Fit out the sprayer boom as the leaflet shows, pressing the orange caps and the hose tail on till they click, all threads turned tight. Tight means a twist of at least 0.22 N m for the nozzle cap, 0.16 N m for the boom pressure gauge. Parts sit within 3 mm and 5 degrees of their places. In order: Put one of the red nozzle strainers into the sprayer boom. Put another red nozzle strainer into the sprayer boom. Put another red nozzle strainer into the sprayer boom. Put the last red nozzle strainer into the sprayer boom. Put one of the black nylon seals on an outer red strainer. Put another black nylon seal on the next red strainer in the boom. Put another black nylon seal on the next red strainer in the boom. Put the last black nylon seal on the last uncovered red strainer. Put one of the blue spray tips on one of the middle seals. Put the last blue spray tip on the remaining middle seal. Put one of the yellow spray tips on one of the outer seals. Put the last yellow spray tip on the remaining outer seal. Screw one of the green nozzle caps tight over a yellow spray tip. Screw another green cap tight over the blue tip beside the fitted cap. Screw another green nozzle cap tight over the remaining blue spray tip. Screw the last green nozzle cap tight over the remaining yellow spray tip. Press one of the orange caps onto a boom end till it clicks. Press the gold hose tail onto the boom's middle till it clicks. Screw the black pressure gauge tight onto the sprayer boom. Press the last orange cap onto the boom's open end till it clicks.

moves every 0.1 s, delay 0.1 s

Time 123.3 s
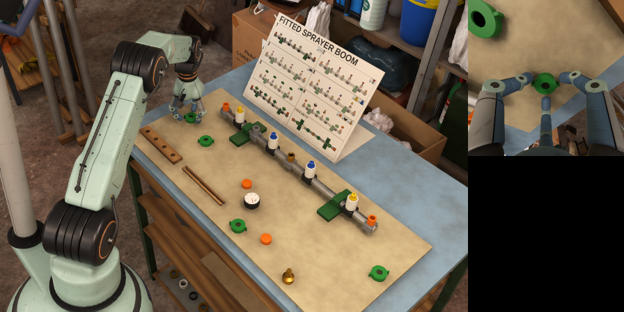C545 R466767561501600501427499568047t500469647i528516647m473516647e447667484

Rt500505500i496497500m505497500
Rt500505500i496497500m505497500
Rt500505500i496497500m505497500
Rt500501500i495498500m501499500
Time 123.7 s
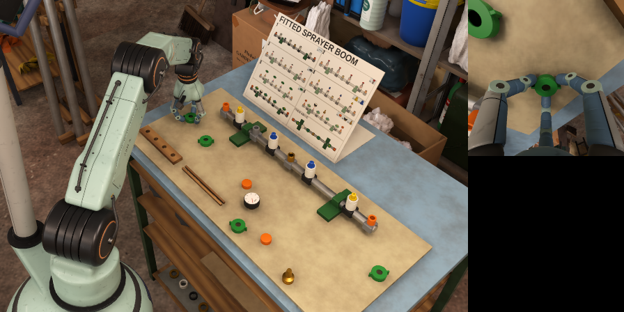C545 R466768561501600501427499568037t500474647i523513647m477513647e447668485

Rt500503499i496498499m504497498
Rt500508497i491495496m511493495
R500499500t500511495i489493494m514492493
R501494500m513493494
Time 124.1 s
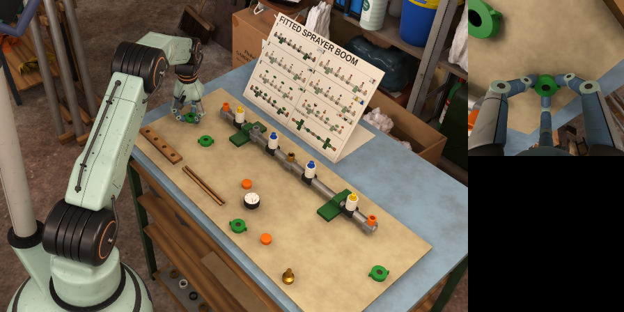C545 R466768561501600501427499568033t500475647i521512647m478512647e447668485

R503487499500499500500t500510496
R511479497500491500500
R521473495500482500500
R529470492499472500500
